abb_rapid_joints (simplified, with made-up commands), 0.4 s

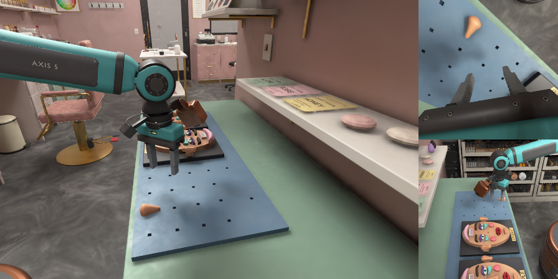R joints -13 9 95 0 76 -45, 723 155 88, 0 0 -100, -85 52 0, 58. Camera 802 -376 418, 7 90 -43, 100 -8 -1
MoveAbsJ [-13.1,8.5,95.3,0.2,75.8,-45.4], v10, fine, tool0;
g_MoveTo 57.8;

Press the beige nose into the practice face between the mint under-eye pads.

MoveAbsJ [-8.4,5.7,100.2,-0.1,73.9,-70.5], v200, fine, tool0;
